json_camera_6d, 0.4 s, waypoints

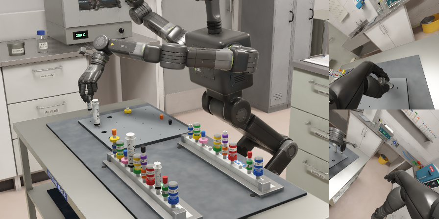R -266 -484 2174, 3 94 33, -87 19 -46, 96, tips 15 -12 123, 21 106 124, 4 106 125, -13 107 122, -28 104 102. L -303 -44 1841, 2 94 33, 50 -30 81, 6, tips 15 -36 124, 24 -56 126, 7 -59 125, -10 -40 63, -21 -39 56. Base. Camera 1534, -2 -94 -33
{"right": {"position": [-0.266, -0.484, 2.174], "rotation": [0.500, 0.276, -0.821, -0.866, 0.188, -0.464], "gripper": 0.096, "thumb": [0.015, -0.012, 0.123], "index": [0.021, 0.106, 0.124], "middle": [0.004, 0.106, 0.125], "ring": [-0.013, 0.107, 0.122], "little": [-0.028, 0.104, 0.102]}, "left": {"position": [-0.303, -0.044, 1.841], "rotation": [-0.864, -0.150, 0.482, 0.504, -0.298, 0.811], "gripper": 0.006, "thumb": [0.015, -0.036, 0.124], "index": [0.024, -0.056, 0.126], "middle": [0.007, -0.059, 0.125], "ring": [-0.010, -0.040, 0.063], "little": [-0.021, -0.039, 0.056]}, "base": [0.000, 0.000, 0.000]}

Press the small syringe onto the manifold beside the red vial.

{"right": {"position": [-0.266, -0.484, 2.174], "rotation": [0.499, 0.277, -0.821, -0.866, 0.188, -0.463], "gripper": 0.096, "thumb": [0.015, -0.012, 0.123], "index": [0.021, 0.106, 0.124], "middle": [0.004, 0.106, 0.125], "ring": [-0.013, 0.107, 0.122], "little": [-0.028, 0.104, 0.102]}, "left": {"position": [-0.265, -0.110, 1.786], "rotation": [-0.863, -0.151, 0.483, 0.505, -0.298, 0.810], "gripper": 0.000, "thumb": [0.017, -0.053, 0.118], "index": [0.022, -0.046, 0.123], "middle": [0.005, -0.051, 0.121], "ring": [-0.010, -0.040, 0.059], "little": [-0.021, -0.040, 0.052]}, "base": [0.000, 0.000, 0.000]}
